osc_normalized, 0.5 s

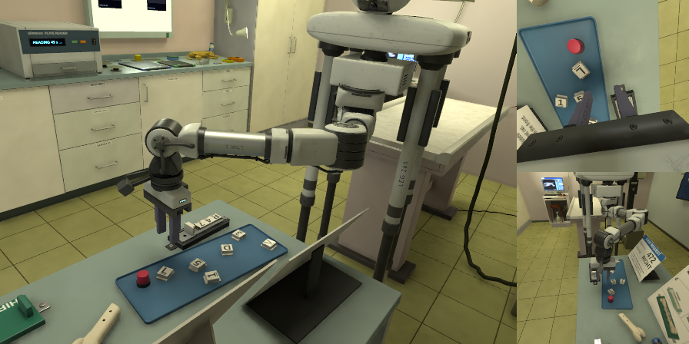R 802 -219 79, -1 -1 -100, -21 -98 1, 40. Camera 1306 279 552, -80 -44 -41, -52 85 8

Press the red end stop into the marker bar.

[0.464, 0.076, -0.076, 0.004, -0.006, -0.069, 0.28]
